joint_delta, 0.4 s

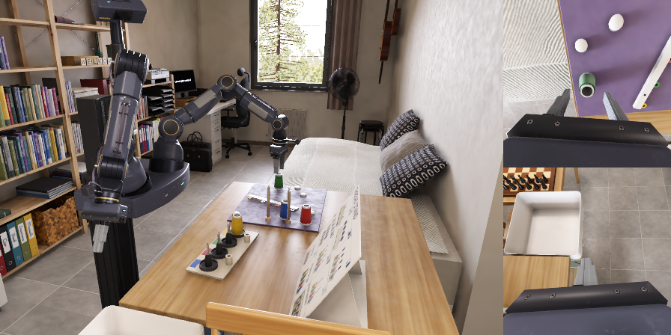R joints -11 27 -76 131 5 -5 26, 227 -542 955, 6 -53 -85, -99 -10 0, 0. L joints 30 46 23 78 -42 61 -2, 543 355 927, 0 0 -100, -17 -98 0, 64. Torso joints 575. Base. Camera 865 -1249 1465, -26 91 -31, 96 28 0

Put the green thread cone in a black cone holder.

R500500500500500500500501 L503535482501486461507500 B500500500
